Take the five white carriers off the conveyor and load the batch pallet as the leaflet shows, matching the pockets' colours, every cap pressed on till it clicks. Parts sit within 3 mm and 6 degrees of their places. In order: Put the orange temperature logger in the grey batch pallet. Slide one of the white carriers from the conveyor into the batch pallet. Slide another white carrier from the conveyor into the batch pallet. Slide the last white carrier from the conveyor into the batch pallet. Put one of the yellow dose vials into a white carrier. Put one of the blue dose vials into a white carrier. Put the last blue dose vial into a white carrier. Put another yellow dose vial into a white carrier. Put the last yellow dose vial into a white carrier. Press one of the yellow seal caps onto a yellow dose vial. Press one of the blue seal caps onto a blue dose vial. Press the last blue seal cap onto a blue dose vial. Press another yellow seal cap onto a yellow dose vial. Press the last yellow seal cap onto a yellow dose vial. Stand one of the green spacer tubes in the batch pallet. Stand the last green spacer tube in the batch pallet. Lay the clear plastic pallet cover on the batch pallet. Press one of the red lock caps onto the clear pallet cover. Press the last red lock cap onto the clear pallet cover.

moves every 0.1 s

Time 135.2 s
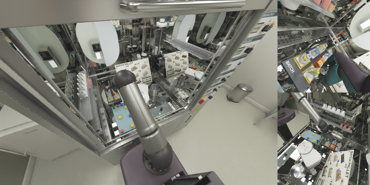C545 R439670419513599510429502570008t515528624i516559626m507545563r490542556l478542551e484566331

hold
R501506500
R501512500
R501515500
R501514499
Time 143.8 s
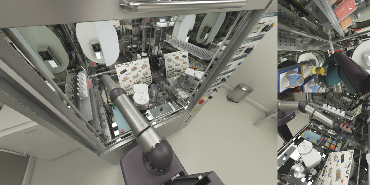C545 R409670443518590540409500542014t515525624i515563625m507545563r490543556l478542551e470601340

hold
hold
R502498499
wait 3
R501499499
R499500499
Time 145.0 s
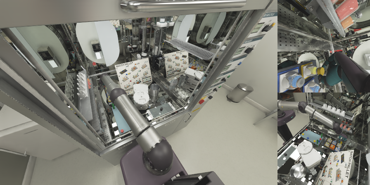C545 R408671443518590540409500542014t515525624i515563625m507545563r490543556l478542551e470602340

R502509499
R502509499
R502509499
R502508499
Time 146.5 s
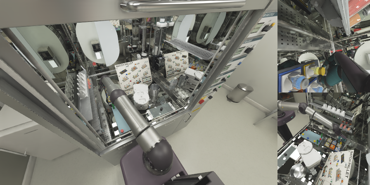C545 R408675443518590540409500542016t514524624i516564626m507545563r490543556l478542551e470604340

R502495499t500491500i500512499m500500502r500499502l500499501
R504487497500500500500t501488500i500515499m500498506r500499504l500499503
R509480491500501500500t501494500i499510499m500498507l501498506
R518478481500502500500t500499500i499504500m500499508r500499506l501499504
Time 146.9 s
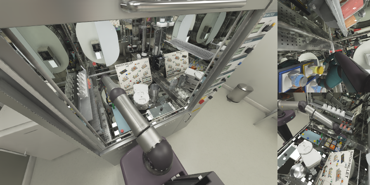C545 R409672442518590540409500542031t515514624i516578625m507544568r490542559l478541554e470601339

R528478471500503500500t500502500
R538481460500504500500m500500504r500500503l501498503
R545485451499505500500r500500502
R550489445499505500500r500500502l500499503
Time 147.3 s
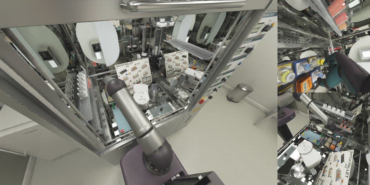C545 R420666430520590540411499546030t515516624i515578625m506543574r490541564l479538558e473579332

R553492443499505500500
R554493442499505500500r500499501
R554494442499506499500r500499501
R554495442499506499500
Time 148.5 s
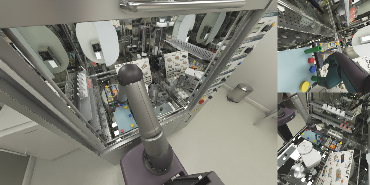C545 R455679392525590536418500557030t515516624i515578625m506543574r490540566l478539559e491554324

hold
R501504499
hold
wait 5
R501500500
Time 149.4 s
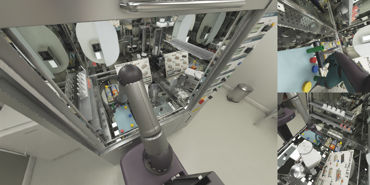C545 R456682392525590536418500557030t515516624i515578625m506543574r490540566l478539559e491556326

hold
hold
R498509500t500505500i500495500
R497518500
R497523500i500495500
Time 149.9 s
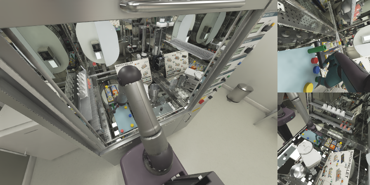C545 R455686392525590536418500557024t515520624i515574625m507543574r490540566l478539559e490558328

R498521500t500503500i500495500
R500515500t500503500
Rt500503500i500495500
R501504499t500503500i500496500
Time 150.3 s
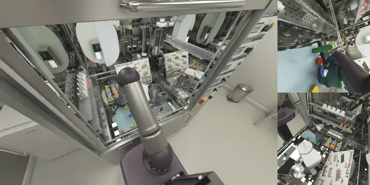C545 R454690392525590536418500557018t515523624i515569625m507543574r490540566l478539559e489562331

Rt500503500i500495500
Rt500504500i500495500
Rt500504500i500495500
Rt500501500i500494500
Rt501504499i501494498
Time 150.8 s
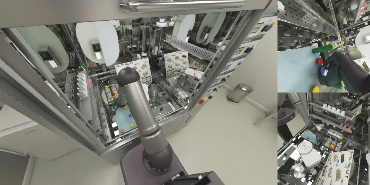C545 R454690392525590536418500557014t515525624i515565626m507543574r490540566l478539559e489563331

R502499500t501512497i502487496m500500497r500501498l501501498
R502493500t502520494i503482493r500500497
R502484500t502521494i503482494m500500497r500500497l501500497
R501467502t501515496i502487496m500500497r500500497l501500497
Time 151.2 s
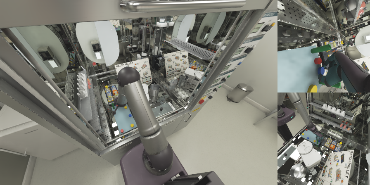C545 R454689392525590536418500557012t515526624i515563625m507544571r490540563l479540557e489561330

R500452506500499500500t501509498i501492498m500500497r500500497
R493445518500498500500m500500497r500500497l500500498
R486447532500497500500m500500497r500500497l500500498
R478459546500496500500m500500497l500500498
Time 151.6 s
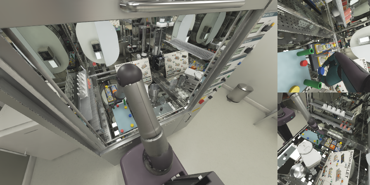C545 R452674397524590536417500556013t515526624i515564625m507544568r490540560l479539554e491554323

R473471556500495500500m500500497r500501497l500501498
R470481561500495500500
R469486564500495500500t501511498i502489497m500501498l500501499
R468489564500495500500t501513497i502487496m500501498r499501499l500501499
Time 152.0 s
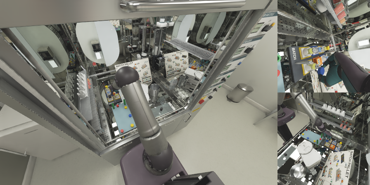C545 R443667415523590537414500551013t515526624i515564625m507544564r491541557l479540552e488559327

R467490564500494500500t501516496i502486495
R468492564501494501500t502517495i503484494r499501499l500501499e485551532
R468494564501494501500t502519494i503482494r500502499e486559533
R470500560501495501500t502520494
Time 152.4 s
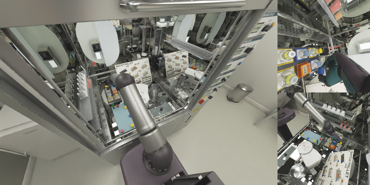C545 R431664438520590538411501545012t515527624i515563625m507545563r490542556l478542551e483574336

R473506553501495501500
R482513537i503481493
R490517521
R496513508
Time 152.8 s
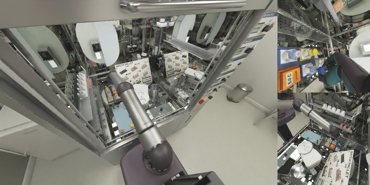C545 R425668450519590539409500542012t515527624i515564625m507545563r490543556l478542551e480594344

Rt502516496i503484495
Rt501510498i502490498
Rt500508498i501492498
hold
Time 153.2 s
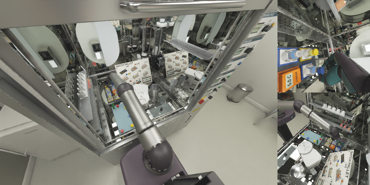C545 R425670450518590540409500542013t515526624i515564625m507545563r490543556l478542551e480596345

hold
Rt501509498
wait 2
R501500499
R500501499500500501500
R500503499
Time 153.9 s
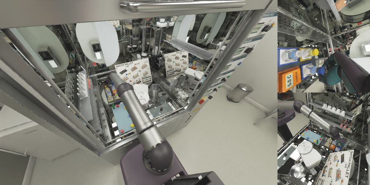C545 R425670450518590540409500542013t515526624i515564625m507545563r490543556l478542551e480596345

R500504499
R501506499
R501507499
R501509499
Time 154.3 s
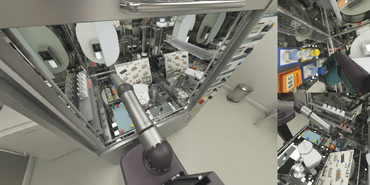C545 R424672450518590540409499542013t515526624i515564625m507545563r490543556l478542551e480597346

R502510499
R502509499
R502508499
Rt501510498i502491498
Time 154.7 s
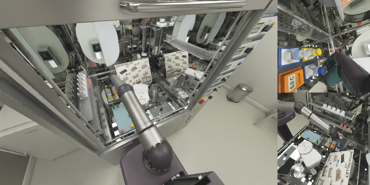C545 R424674451517590540409499542013t515526624i515564625m507545563r490543556l478542551e480599346

Rt501512497i502488497
Rt502514497i502486496
Rt502516496i502484495
Rt502518495i503483494
Rt502520494i503481493
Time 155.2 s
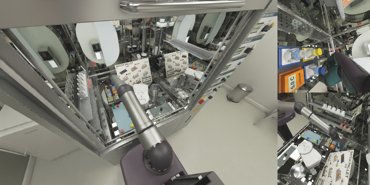C545 R424675451517590540409499542013t515527624i515563625m507545563r490543556l478542551e480599346

hold
Rt501510498i501491498
R501501499t500499500i500500501
R501500499t500498500i500502500
Rt500496500i500504500
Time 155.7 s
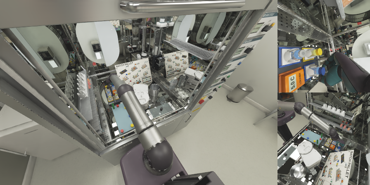C545 R424675451518590540409499542015t514525624i515565626m507545563r490543556l478542551e480599346

R502495499t501490500i500512499m500500502r500499502l500499501
R502487498t501489500i500513500m500499506r500500504l501497503
R506478491t501494500i500509500m500498507r500499504l500499504
R513471480500501500500i500503500m499499507r500498506l500499503
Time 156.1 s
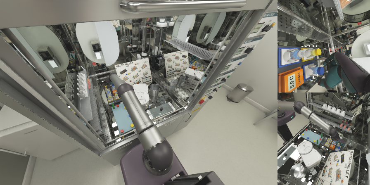C545 R425672450518590540409499542031t515515624i515577625m507543568r490542559l478540554e480597345

R522472466m499500505r500498505l500501504
R530479452500502500500m500501504r500499504l501499504
R536490443500503500500l501499504
R538498439499504500500m500500501r500500502
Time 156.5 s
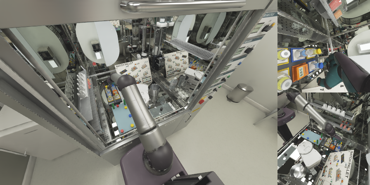C545 R432665438518590540410498544030t515516624i515578625m506544574r490540565l479539558e485575339

R540503437
R540504437499503499500
R540505437499503499500
R540505437500504499500
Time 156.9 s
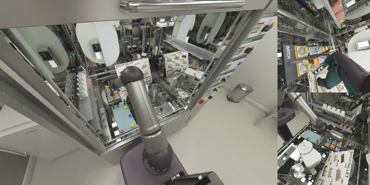C545 R443666421519590539412499547030t515516624i515578625m506543574r490540566l479539559e494560331

R540506437499504500500
R539506437499504500500
R539505438499504499500
R539505438500503499500e524478479
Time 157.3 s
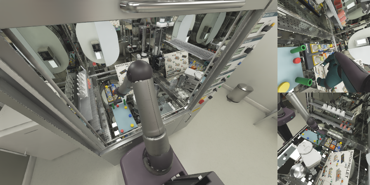C545 R455668402521590538414499551030t515516624i515578625m506543574r490540566l479539559e502551324

R539505437500503499500e525480479
R540505437500503500500
R539507438499503500500
R538509439499504499500
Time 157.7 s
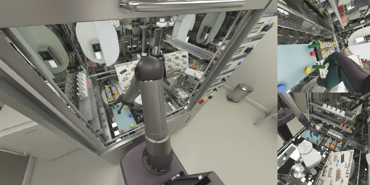C545 R467669382523590538416499553030t515516624i515578625m506543574r490540566l479539560e510544318

R535516444
R531526451500503499500
R524531463
R515530477
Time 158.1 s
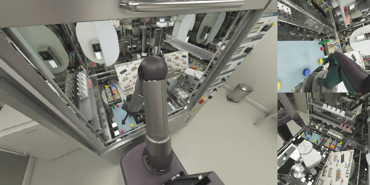C545 R478676364525590537418500557030t515516624i515578625m506543574r490540566l479539560e512544319

R507522489
R503513495
hold
hold
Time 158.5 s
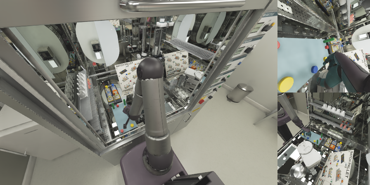C545 R480682361525590536418500557030t515516624i515578625m506543574r490540566l479539560e511549324

hold
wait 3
R500509499t500505500i500495500
R498517499499501501500
R498522499i500495500
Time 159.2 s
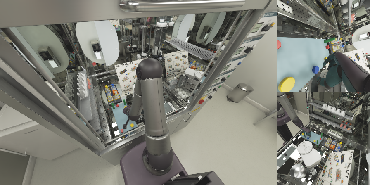C545 R479684361525590536418500557025t515519624i515574625m506543574r490540566l479539560e510551327

R499521500t500504500i500495500
R500515499i500495500
R501509499t500503500i500495500
Rt500503500i500495500
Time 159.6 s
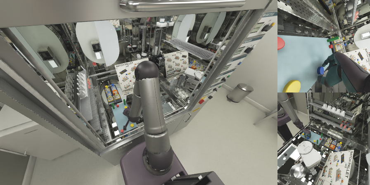C545 R479690361525590535418500558019t515522624i515569625m506543574r490540566l479539560e508556332

Rt500504500i500495500
Ri500495500
Rt499504500i500495500
Rt499500500i500498499
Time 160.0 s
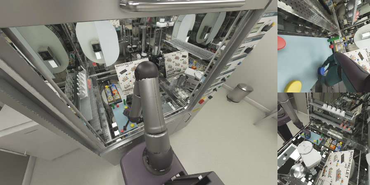C545 R479690361525590535418500558014t515525624i515566626m506543574r490540566l479539560e508556333

Rt500507498i501491497m500500499r500500499l500500499
R501499500t502515496i503484495m500500497r500500497l500500497
R501493500i502487496l501500497
R501485500t502509498i501493498m500500497r500500497
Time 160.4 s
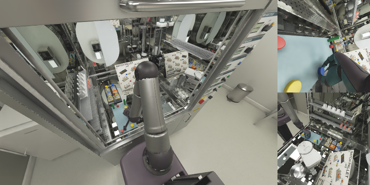C545 R479690361525590535418500558013t515526624i516563625m506543571r490540564l479539557e508556332

R501469501m500500497r500500497l501501497e510473471
R498456503501499500500m500500497e513463456
R490448512m500500497r500500497e510460448
R480448522500498499500m500500497r500500497l500500498
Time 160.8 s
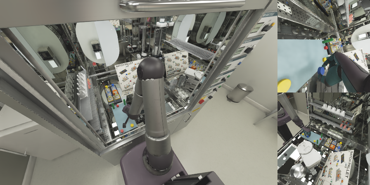C545 R478679363525590536418499557013t516526624i516564625m506544568r490540560l479540554e511546321

R469457533500497500500
R460468542500496500500t500508498m500500497r500501497l500501498
R455479546500496500500
R452485549500496500500
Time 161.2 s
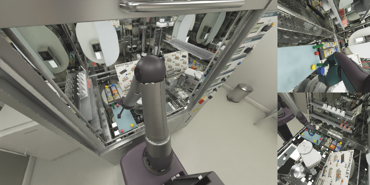C545 R469668373524590537416500555013t516526624i516564625m506544565r490541558l479540552e508542313

R451488549500496500500t501509498i501491498m500501498r499501499l500501499
R451489549500496501500t501511498i501489497
R452490549501496501500t502513497i502487496m500501499r499501499
R452490550501496500500t501515496i502485495r500501499
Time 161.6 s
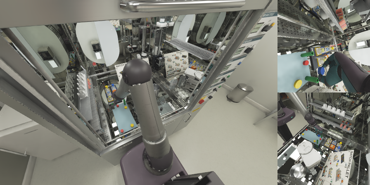C545 R452664390522590537414500551013t515526624i515564625m506545563r490542556l478542551e497546316

R452490550501496500500t502517496i503484495
R451490550501496500500t502519495i503482494
R451490549501496501500r500501500
R452490549501496501500
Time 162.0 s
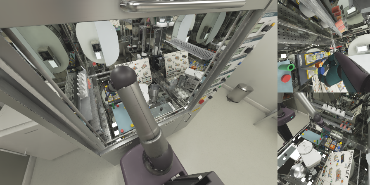C545 R436662406521590538412500547012t515527624i515564625m506545563r490543556l478542551e484555319

R453493548500496501500e463541516
R455498547500496500500e465546519
R460510540501496500500e471548521
R468520532501497500500
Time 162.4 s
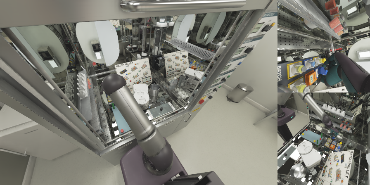C545 R422661421519590539410501544012t515527624i515564625m506545563r490543556l478542551e473568324

R480525521
R490523511
R497516505
Rt501513497i502488497
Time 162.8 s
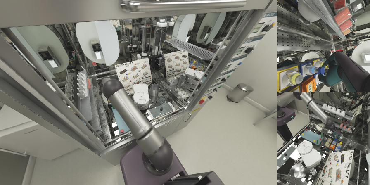C545 R416669427519590539409501542012t515527624i515564625m506545563r490543556l478542551e470577329

Rt501507498i501493498
R501500499
Ri501492498
hold
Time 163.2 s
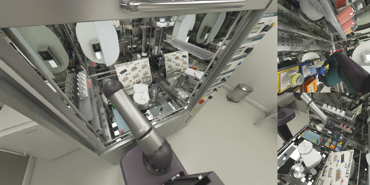C545 R416670427519590540409500542014t516526624i515564625m506545563r490543556l478542551e470578329

hold
hold
hold
R501500500500500501500
R501501500
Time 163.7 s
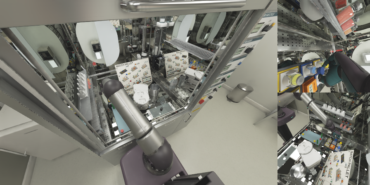C545 R416670427518590540409500542013t516526624i515564625m506545563r490543556l478542551e470578329

R501506500
R501510500500500501500
R501512500
R501512500
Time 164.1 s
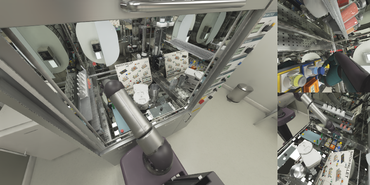C545 R416673427518590540409499542013t516526624i515564625m506545563r490543556l478542551e470579331

R502510499
R502509499
Rt501509498i501491498
Rt501511498i501489497
